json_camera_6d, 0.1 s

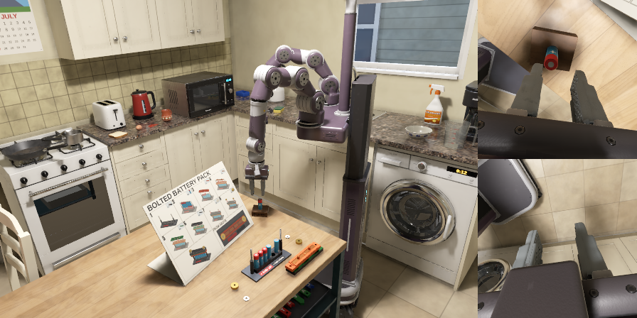R 123 -140 2000, 6 92 40, -72 -24 66, 43. L 83 145 1480, 6 91 40, -98 -3 21, 36. Base. Camera 831, -5 -92 -40
{"right": {"position": [0.123, -0.140, 2.000], "rotation": [-0.696, 0.323, -0.641, -0.716, -0.241, 0.656], "gripper": 0.043}, "left": {"position": [0.083, 0.145, 1.480], "rotation": [-0.202, 0.404, -0.892, -0.978, -0.028, 0.208], "gripper": 0.036}, "base": [0.000, 0.000, 0.000]}

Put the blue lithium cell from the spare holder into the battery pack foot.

{"right": {"position": [0.123, -0.140, 2.000], "rotation": [-0.696, 0.322, -0.641, -0.716, -0.242, 0.655], "gripper": 0.043}, "left": {"position": [0.091, 0.156, 1.479], "rotation": [-0.201, 0.404, -0.892, -0.978, -0.028, 0.208], "gripper": 0.036}, "base": [0.000, 0.000, 0.000]}
